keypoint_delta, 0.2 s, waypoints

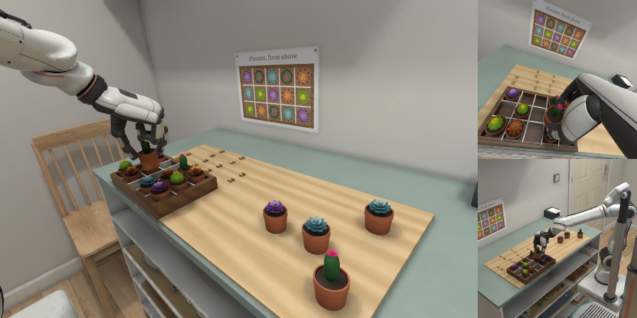R -268 225 661, -11 97 23, 88 -1 47, 28, tips 21 32 176, 21 99 178, 9 63 91, -14 59 82, -31 59 74. Base. Camera 375, -4 39 92, 99 10 0

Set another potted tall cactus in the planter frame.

R468520510510498507483500493t500506499i501495499m500499501r500499500l501500500 B500500500
